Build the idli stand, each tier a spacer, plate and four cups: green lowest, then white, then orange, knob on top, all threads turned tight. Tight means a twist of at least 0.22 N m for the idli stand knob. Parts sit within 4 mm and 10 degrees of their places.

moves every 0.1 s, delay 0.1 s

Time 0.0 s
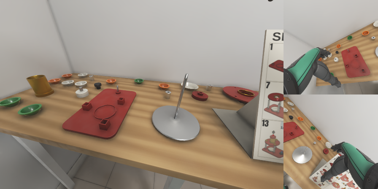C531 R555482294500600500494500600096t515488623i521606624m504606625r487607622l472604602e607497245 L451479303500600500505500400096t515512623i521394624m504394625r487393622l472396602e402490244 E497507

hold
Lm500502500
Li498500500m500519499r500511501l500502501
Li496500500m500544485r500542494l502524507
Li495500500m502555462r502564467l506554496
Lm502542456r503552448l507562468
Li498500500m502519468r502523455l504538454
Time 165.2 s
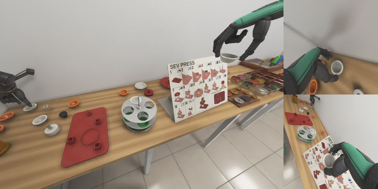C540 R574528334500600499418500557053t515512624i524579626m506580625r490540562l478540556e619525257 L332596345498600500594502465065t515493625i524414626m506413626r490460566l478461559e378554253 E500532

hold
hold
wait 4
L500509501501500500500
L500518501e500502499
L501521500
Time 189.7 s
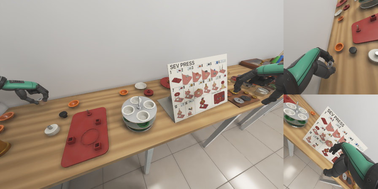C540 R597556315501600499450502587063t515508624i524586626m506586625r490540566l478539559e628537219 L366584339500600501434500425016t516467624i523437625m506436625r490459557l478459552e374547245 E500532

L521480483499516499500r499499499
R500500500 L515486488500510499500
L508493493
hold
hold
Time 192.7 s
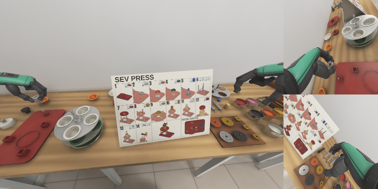C540 R597557315501600499450502587063t515508624i524586626m506586625r490540566l478539559e624537217 L376575331499600500418500443016t516468624i523437625m506436625r490458556l478458551e369543242 E500532

B515452519
B512459517
B510466514
B508474511
B506482507
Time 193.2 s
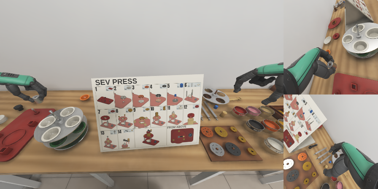C540 R597557315500600499450501587063t515508624i524586626m506586625r490540566l478539559e625537218 L376574331499600500418499443016t516468624i523437625m506436625r490458556l478458551e371543242 E500532

B503491503
hold
hold
hold
hold
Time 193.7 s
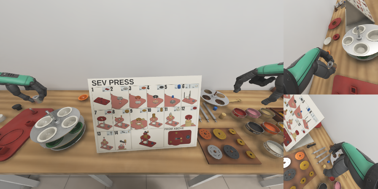C540 R597556315501600499450502587063t515508624i524586626m506586625r490540566l478539559e628537219 L376575331500600500418500443016t516468624i523437625m506436625r490458556l478458551e373543242 E500532

hold
R505506511500501500500t500503500i500498500m500497500 L503489499
R509511522500502500500t500509500i500492500m500491500 L505478497
R515519537500503500500t500511500i500489500m500489500 L513471492
R520524547500503500500t501509499i499496499m500496499l501500499 L524470486
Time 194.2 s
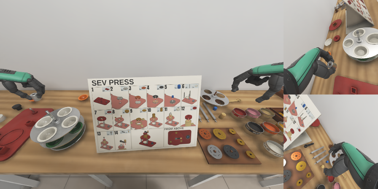C540 R600560321501600498452502588053t515513625i524581626m506581625r490540566l478539559e628537222 L377569330500600500418500443016t516468624i523437625m506436625r490458556l478458551e373543242 E500532

R522528554500504500500t500499500i500499500m500499500l501500500 L537476479500499500500
R524530556501505500500t500502500i500498500m500498500 L547483474
R524531557501507500500t501511498i500492499m500493499r500500499l500500499 L549491473
R524532556501508500500t500501500i500498500m500499500r500500501l500500501 L545496477
R522531553501509499500t500507499i500496499m500497499r500500499l500499500e485502545 L535499483
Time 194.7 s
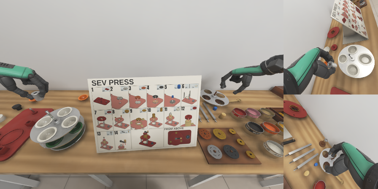C540 R611575349499600497460502592035t516523624i524573625m506573624r490540565l479539559e625536243 L398560319499600500418499443016t516468624i523437625m506436625r490458556l478458551e371533229 E500532

R520529548501509499500t499496501i500502501m500501501r500500501l500500501e482502542 L524500489
R515522538502508499500 L512500494
R510516525502507500500m500501501
R506509512
R503502504501502499500 Lt500475490i499511496r500499500
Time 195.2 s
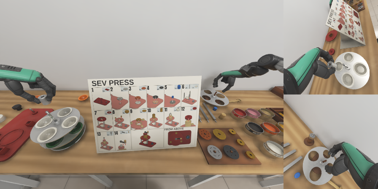C540 R619588368499600498473502596039t515520624i524574626m506574625r490540566l479539560e617538263 L407560315499600500418499443016t516468624i523437625m506436625r490458556l478458551e371528223 E500532

hold
hold
hold
hold
hold
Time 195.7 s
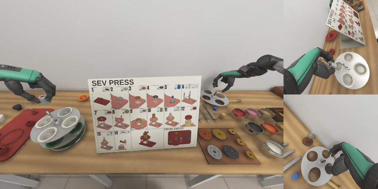C540 R619588369500600499474501596039t515520624i524574626m506574625r490540566l479539560e617538263 L407560315500600500418500443016t514468624i524438624m507435625r490457556l478458551e371528223 E500532

L499499499
hold
hold
L500500500t503475490i498509497m499516492
hold
R499505500 L502501495
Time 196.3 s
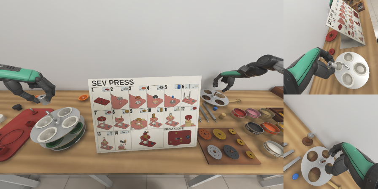C540 R619588369500600499474501596039t515520624i524574626m506574625r490540566l479539560e617538263 L406560315500600500418500443016t514468624i524438624m507436625r490457556l478458551e371528223 E500532

R498514500 L507502486
R497523500 L509504481t503474489i498511496m499516492
R499528500 L509505481e504490480
R500528500 L506505487
R500522500 L503503494t503473488m499517492
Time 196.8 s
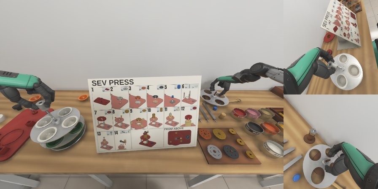C540 R619598369500600499474501596039t515520624i524574626m506574625r490540566l479539560e616541264 L410562308499600500418500443016t515468624i524438624m506436625r490457556l478458551e372523216 E500532

R499512500500500500500 Lt503472488
hold
R500500500 Lt503471488i497512496
hold
hold
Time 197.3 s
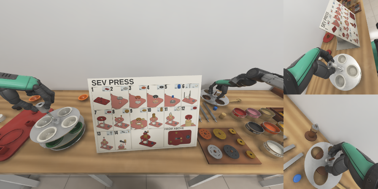C540 R618602368500600499474501596039t515520624i524574626m506574625r490540566l479539560e616543264 L410562307499600500418500443016t515468624i524438624m506436625r490457556l478458551e373522214 E500532

L500501500
L500503500
L499505500
L499506500
L500505500
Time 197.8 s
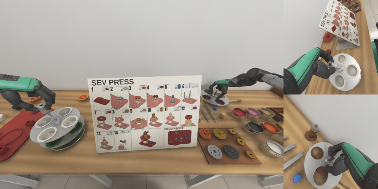C540 R618602368500600499474501596039t515520624i524574626m506574625r490540566l479539560e616543264 L410564307500600500418500443016t515468624i523437625m506436625r490457556l478458551e373522214 E500532

L500503500
L500501500
hold
hold
L500508500
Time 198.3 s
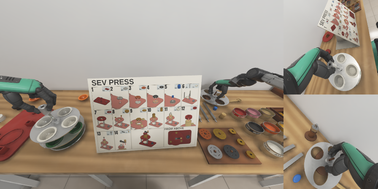C540 R618602368500600499474501596039t515520624i524574626m506574625r490540566l479539560e616543264 L410565307499600500418500443016t516468624i523437625m506436625r490457556l478458551e373522214 E500532

L500517500t502472488
L500523500
L500523500501500500500
L500520499
L500515499
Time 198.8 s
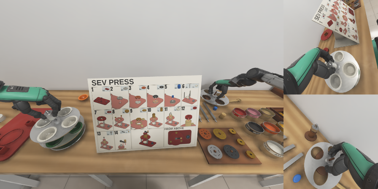C540 R618602368500600499474501596039t515520624i524574626m506574625r490540566l479539560e616543264 L410574307500600501418500443016t515468624i523438625m506436625r490457556l478458551e373522214 E500532

L500508500
hold
hold
Rt500503500i500496500m500497500 L500500500500499500500t501478492i499510497m500513495
Rt500509500i500490500m500491500 L500500500500498500500t500492498i500503499m500504498
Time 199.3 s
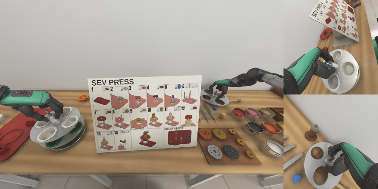C540 R618602368500600499474501596039t515520624i524574626m506574625r490540566l479539560e616543264 L410577307500600501418500443016t515468624i523438625m506436625r490457556l478458551e373522214 E500532

Rt500512500i500486500m500488500 L500500500500498500500t500501500i500499500m500499500
Rt500506500i500496500m500494500 Lt500501500i499498500m500499500
Rt501509498i499494498m500495498r500500499l500500499 Lt500501500i499498500m500498500
Rt503521493i498489496m500492496r500500497l500500497 L500499500t500502500i500498500m500498500
Rt504533486i497482493m499485493l501500497 L500492500500501500500t500507500i500494500m500494500r500501501l500501501
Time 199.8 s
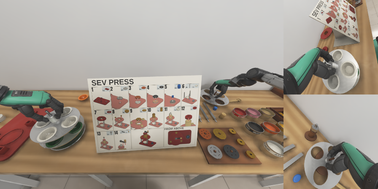C540 R618602368500600499474501596019t515530624i524564625m506564625r490540566l478539559e616543264 L410577307500600501419500441021t515470624i523435625m506434625r490457556l478458551e373522213 E500532

Rt504532485i497482493r500500497 L500484500500502500500t500514500i500488500m500489500r500502504l500500503
Rt504533485i497480492m499485493r500500497l501501498 L499478500t500516500i500484500m500485500r500501503l500501504
R499498500l501500498 L498476501500499500500t500517500i500483500m501484500r500501507l501503504
R499490500r500500497l500500498 L496477505500496500500t500511500i500490500m501490500r500501505l501502504
R500482500r500500497l500500498 L493479511500492500500r500501505l501501504
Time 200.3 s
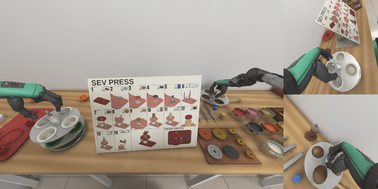C540 R618602368500600498474501596016t515532624i523564625m505562624r490540561l479540555e616543264 L410568307500600501419500441058t515489624i523416625m506416625r490459562l478461556e373522213 E500532

R500476500 L486482520500487500500r500500502
R500475499t503532485r500501497l500501498e501489499 L478486528500482500500r500500502
R500475500 L470493535500476499500l500500501
R499475500 L464500539501472500500
R497472498499499500500r499501499l500501498 L463506537501473500500
